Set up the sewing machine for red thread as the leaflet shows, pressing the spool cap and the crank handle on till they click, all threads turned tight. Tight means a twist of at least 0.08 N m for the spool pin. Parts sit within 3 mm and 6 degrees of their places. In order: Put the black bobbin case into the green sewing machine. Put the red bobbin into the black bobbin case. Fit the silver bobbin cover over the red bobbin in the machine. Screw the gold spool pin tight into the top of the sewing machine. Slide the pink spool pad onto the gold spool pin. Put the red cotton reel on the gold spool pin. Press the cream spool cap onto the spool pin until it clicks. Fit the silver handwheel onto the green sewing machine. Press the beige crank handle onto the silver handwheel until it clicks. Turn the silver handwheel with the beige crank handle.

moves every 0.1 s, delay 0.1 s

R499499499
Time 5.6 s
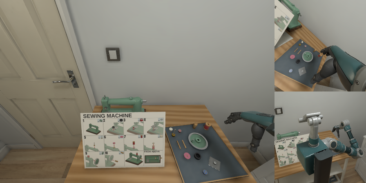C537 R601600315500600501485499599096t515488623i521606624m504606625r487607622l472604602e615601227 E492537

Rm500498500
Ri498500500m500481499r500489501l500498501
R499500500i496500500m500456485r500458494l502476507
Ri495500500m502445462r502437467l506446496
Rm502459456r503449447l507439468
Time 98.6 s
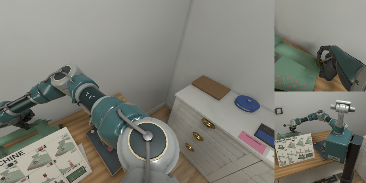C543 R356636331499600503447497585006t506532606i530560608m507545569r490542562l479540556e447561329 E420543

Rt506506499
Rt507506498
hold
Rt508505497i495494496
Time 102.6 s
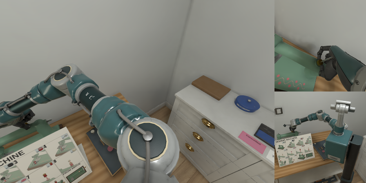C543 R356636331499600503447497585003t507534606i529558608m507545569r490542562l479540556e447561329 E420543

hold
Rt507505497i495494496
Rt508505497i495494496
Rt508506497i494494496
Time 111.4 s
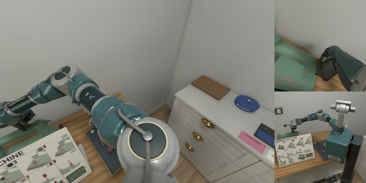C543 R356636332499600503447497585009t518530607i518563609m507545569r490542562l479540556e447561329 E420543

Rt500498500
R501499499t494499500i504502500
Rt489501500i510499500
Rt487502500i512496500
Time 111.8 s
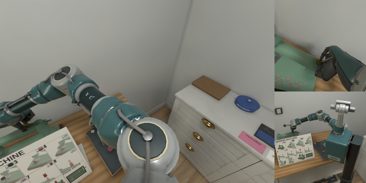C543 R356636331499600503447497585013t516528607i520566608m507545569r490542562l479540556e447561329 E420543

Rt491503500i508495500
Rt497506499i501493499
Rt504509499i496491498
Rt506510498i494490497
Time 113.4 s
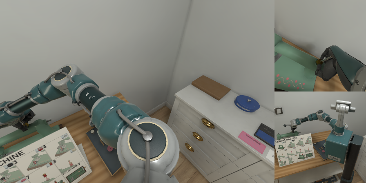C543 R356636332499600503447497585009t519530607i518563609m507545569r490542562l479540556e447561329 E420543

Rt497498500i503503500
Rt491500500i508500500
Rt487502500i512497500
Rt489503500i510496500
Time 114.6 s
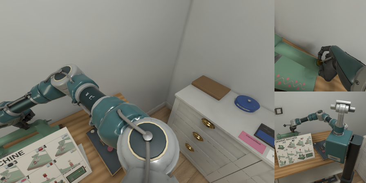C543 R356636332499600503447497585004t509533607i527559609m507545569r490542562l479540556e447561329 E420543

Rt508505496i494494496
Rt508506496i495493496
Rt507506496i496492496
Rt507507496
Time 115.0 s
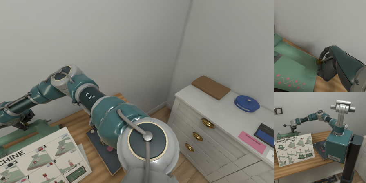C543 R356636332499600503447497585007t515532607i520563609m507545569r490542562l479540556e447561329 E420543

Rt503499499i499499499
Rt502498499i500502500
Rt501497500i499504500
Rt499498500i501503500
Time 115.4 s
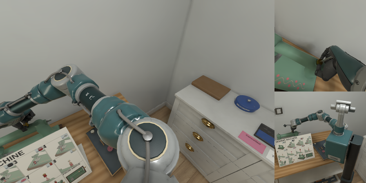C543 R356636332499600503447497585010t519529607i518564609m507545569r490542562l479540556e447561329 E420543

Rt493499500i506501500
Rt488501500i510498500
Rt487503500i511496500
Rt493504499i507495499
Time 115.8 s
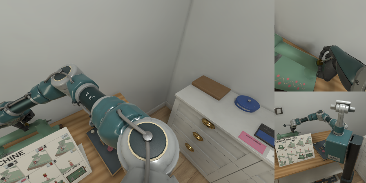C543 R356636332499600503447497585012t510528607i525565609m507545569r490542562l479540556e447561329 E420543

Rt500506499i501493498
Rt505509498i496491497
Rt506509498i495491497
Rt506506499i495494498
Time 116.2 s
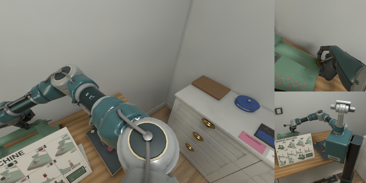C543 R356636332499600503447497585004t507533606i529559608m507545569r490542562l479540556e447561329 E420543

Rt506506498i495494497
Rt507505497i494494496
Rt508505497i495494496
Rt509506496i495494496
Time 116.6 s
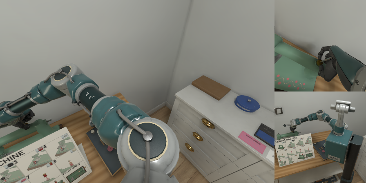C543 R356636332499600503447497585005t509533607i525560609m507545569r490542562l479540556e447561329 E420543

Rt509506496i496493496
Rt508506496i496492496
Rt507507496
hold
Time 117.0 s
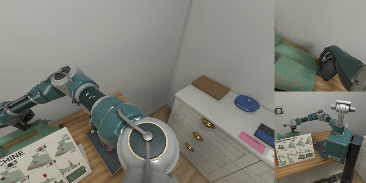C543 R356636332499600503447497585008t517531608i519562609m507545569r490542562l479540556e447561329 E420543

Rt502499499i499501500
Rt501497499i499504500
R500500498t500497499
Rt496499499i504503499
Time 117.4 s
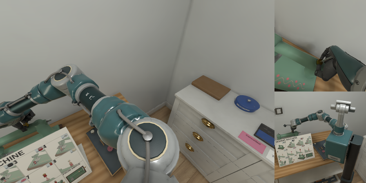C543 R356636332499600503447497585010t519529607i518564609m507545569r490542562l479540556e447561329 E420543

Rt490501500i509500499
Rt487502501i512497500
Rt490503500i509495500
Rt496505500i503493500
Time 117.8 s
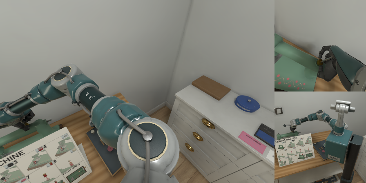C543 R356637331499600503447497585012t510529607i526565608m507545569r490542562l479540556e447561329 E420543

R501499499t503508499i497491498
Rt506510498i494491497
Rt507507498
hold
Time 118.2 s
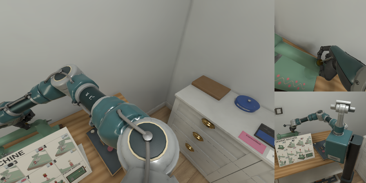C543 R356636331499600503447497585003t507534607i528559609m507545569r490542562l479540556e447561329 E420543

Rt507505497i495494496
Rt508505497
Ri494494496
Rt508506496
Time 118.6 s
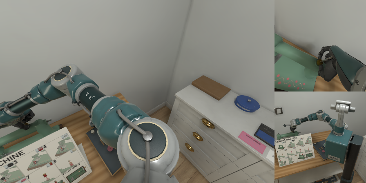C543 R356636332499600503447497585005t510533607i526561610m507545569r490542562l479540556e447561329 E420543

Rt508506496i495492496
Rt507507496
Rt506507496
Rt503499499i499500499
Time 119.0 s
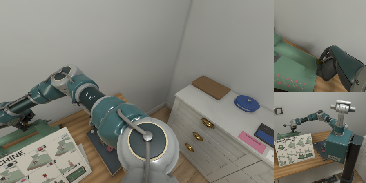C543 R356637332499600503447497585008t517531607i519562609m507545569r490542562l479540556e447561329 E420543

Rt502498499i499503499
Rt501497499i499504499
Rt498498500i502503500
Rt492500500i507501500
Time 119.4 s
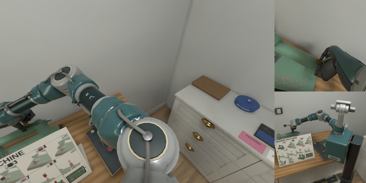C543 R356637332499600503447497585011t519529607i517565608m507545569r490542562l479540556e447561329 E420543

Rt487502500i511498500
Rt488503500i511496500
Rt494504500i506494500
Rt501507499i499492498
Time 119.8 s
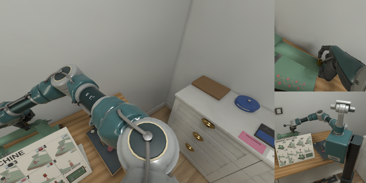C543 R356637331499600503447497585009t506530607i530563609m507545569r490542562l479540556e447561329 E420543

Rt505509498i494490497
Rt507507498
hold
Rt507505498i496494497
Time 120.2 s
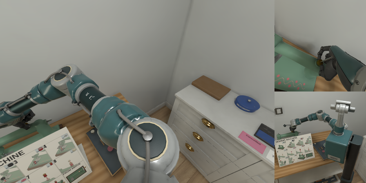C543 R356636332499600503447497585003t508534607i528559609m507545569r490542562l479540556e447561329 E420543

Rt507506497i495494496
Rt507506497i494494496
Rt508506497
Rt508506496i495493495
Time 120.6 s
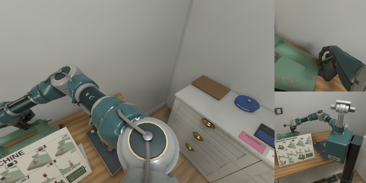C543 R356636331499600503447497585006t512533607i524562610m507545569r490542562l479540556e447561329 E420543

Rt507506496i496492496
Rt507507496
Rt503499499i499499499
Rt502498499i500502499
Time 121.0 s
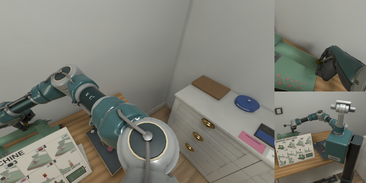C543 R356637332499600503447497585008t519531607i518562609m507545569r490542562l479540556e447561329 E420543

Rt501497499i499504499
Rt499498500i500503500
Rt495499500i505502500
Rt489501500i510499500
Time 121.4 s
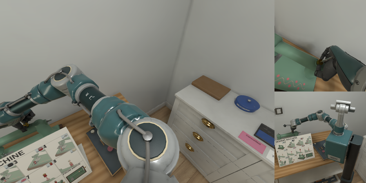C543 R356637332499600503447497585013t519528607i518566608m507545569r490542562l479540556e447561329 E420543

Rt487502500i512496500
Rt491503500i508495500
Rt498506499i502493499
Rt504509499i496491498
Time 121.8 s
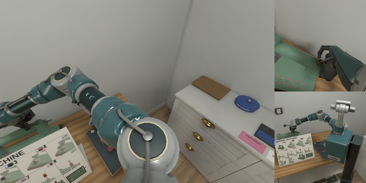C543 R356637331499600503447497585010t506530607i530563609m507545569r490542562l479540556e447561329 E420543

Rt506510498i494491497
Rt506506499
Rt506505498
Rt507505497i495494496
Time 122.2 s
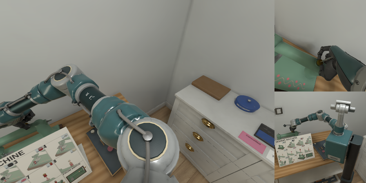C543 R356636331499600503447497585003t507534607i528559609m507545569r490542562l479540556e447561329 E420543

Rt508505497
Rt508505497i494494496
Rt508506496i495493496
Rt508506496i495492496
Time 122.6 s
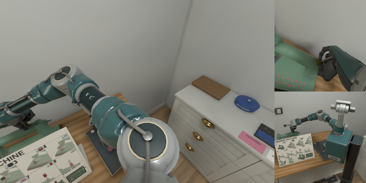C543 R356636331499600503447497585006t513533607i523562609m507545569r490542562l479540556e447561329 E420543

Ri497492496
Rt505507496
Rt502499499i499500499
Rt502497499i500504499
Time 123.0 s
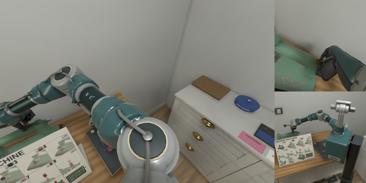C543 R356637332499600503447497585008t518531607i518562609m507545569r490542562l479540556e447561329 E420543

Rt501497499
Rt497498500i503503500
Rt491500500i508500500
Rt487502500i511497500
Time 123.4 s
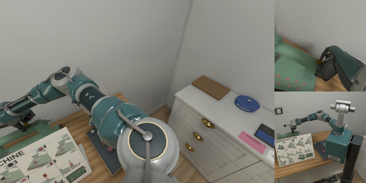C543 R356637332499600503447497585013t518528606i519566608m507545569r490542562l479540556e447561329 E420543

Rt488503500i509495500
Rt495505500i504494500
Rt502508499i498492498
Rt506510498i495491497
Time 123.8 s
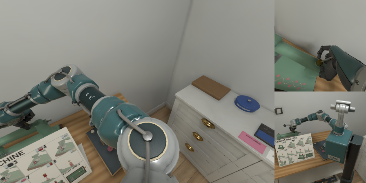C543 R356637331499600503447497585006t505532607i529561608m507545569r490542562l479540556e447561329 E420543

Rt507507498
Ri496494497
Rt507505498i496494497
Rt507505497i495494496
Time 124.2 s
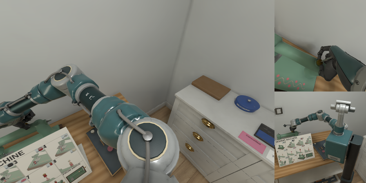C543 R356637332499600503447497585003t508534607i528559609m507545569r490542562l479540556e447561329 E420543

Rt508505497i494494496
Rt508505496i494494496
Rt509506496i495493496
R500500499t508506496i497492496
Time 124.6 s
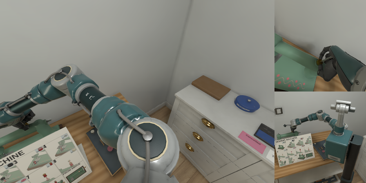C543 R356636331499600503447497585006t512533607i522562609m507545569r490542562l479540556e447561329 E420543

hold
Rt503498500i499499500
Ri499502500
Rt502497499i499504499
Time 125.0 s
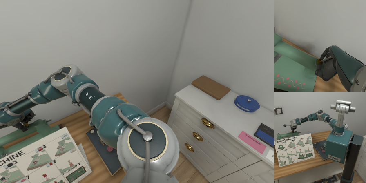C543 R356637332499600503447497585009t518530607i518563609m507545569r490542562l479540556e447561329 E420543

Rt499498499i501503499
Rt494499499i506501499
Rt488501500i510498500
Rt487503500i511496500
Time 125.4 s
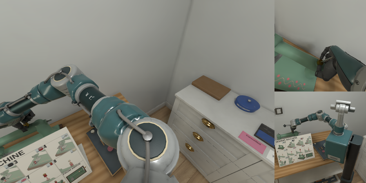C543 R356637331499600503447497585013t515528606i521566608m507545569r490542562l479540556e447561328 E420543

Rt492504500i507495500
Rt500506499i501493499
Rt505509499i496491498
Rt506509498i494491497
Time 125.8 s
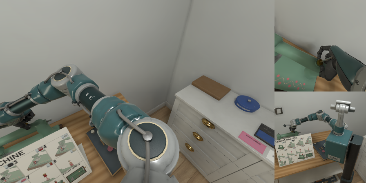C543 R356637331499600503447497585004t506533606i529559608m507545569r490542562l479540556e447561329 E420543

Rt506506499
Rt507505498i496494497
Rt507505497i495494496
Rt508505497
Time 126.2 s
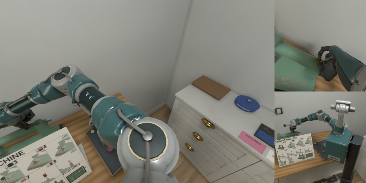C543 R356637332499600503447497585004t509533607i527559609m507545569r490542562l479540556e447561329 E420543

Rt508505496i494494496
Rt509506496i495493496
Rt508506496i495492496
Rt507506496i498492496
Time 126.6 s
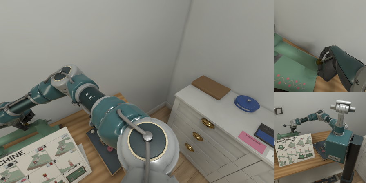C543 R356637331499600503447497585007t515532607i520562609m507545569r490542562l479540556e447561329 E420543

Rt505507496
Rt502498499i500501499
Rt501497499i499504499
hold
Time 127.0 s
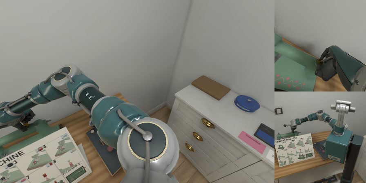C543 R356637332499600503447497585009t519530607i518563609m507545569r490542562l479540556e447561329 E420543

Rt496499500i504502500
Rt490501500i509499500
Rt487502500i512496500
Rt490503500i509495500
